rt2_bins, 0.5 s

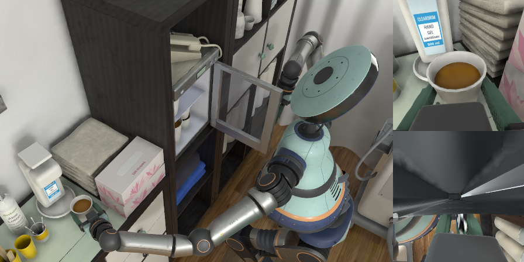R 202 -76 147, 5 33 -94, 99 -15 0, 19. L 597 598 55, 88 -27 -38, -29 -96 0, 64. Camera -102 974 1230, 36 -57 -74, -84 -54 2

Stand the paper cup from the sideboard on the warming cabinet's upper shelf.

0 126 125 130 128 128 128 141 107 132 201 128 129 136 57
